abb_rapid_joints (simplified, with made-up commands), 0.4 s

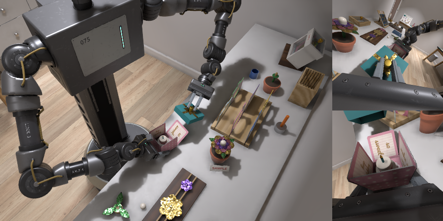R joints 44 30 -86 106 -23 -15 -133, 389 34 816, 9 82 -57, 99 -11 0, 91. L joints 67 71 -122 120 13 16 -118, 390 222 926, 32 -89 -32, -89 -40 21, 20. Torso joints 780. Camera 823 -320 1806, -45 40 -80, 67 74 0
T_ROB_R: MoveAbsJ [43.5,30.3,-86.4,106.4,-23.4,-15.1,-133.4], v10, fine, tool0;
T_ROB_R: g_MoveTo 91.0;
T_ROB_L: MoveAbsJ [67.2,71.0,-122.5,120.5,13.3,15.5,-118.4], v10, fine, tool0;
T_ROB_L: g_MoveTo 19.8;
Set_torso [779.8];

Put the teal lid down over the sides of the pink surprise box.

T_ROB_R: g_MoveTo 89.0;
T_ROB_L: MoveAbsJ [64.7,61.6,-120.0,120.7,17.3,9.7,-116.3], v200, fine, tool0;
T_ROB_L: g_MoveTo 17.6;
